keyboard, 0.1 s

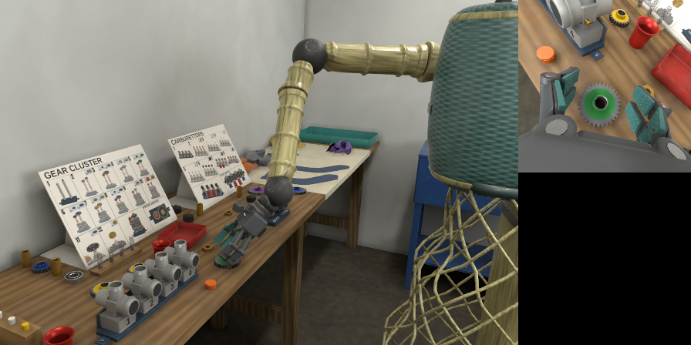R -90 559 1112, -67 73 -17, -24 0 97, 87. Base. Camera 601, 1 28 96, 100 -2 0

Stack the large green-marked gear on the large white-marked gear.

> f3 s1
